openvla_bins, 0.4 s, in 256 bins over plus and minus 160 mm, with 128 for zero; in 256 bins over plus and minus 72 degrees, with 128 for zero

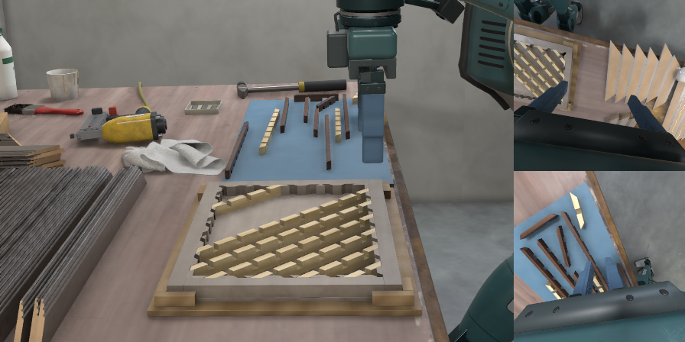R 248 -248 2060, 4 95 31, 95 6 -29, 22. L 122 -39 927, 4 95 31, -8 31 -95, 110. Base. Camera 516, -4 -95 -30

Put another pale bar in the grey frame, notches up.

128 128 128 128 128 128 51 128 128 128 128 128 128 255 128 85 128
